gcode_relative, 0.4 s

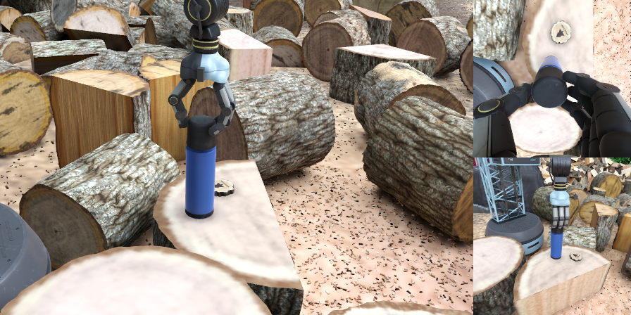R 689 -108 562, 0 0 -100, 82 -57 0, 66, tips 0 -50 175, 30 27 177, 0 39 177, -30 28 177. Camera 187 -1150 1026, 45 78 -43, 88 -47 6

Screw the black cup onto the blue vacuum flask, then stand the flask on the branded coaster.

G91 G1 X-3.1 Y-2.2 Z-1.5 A-0.2 B-0.2 C-42.8 S51.2
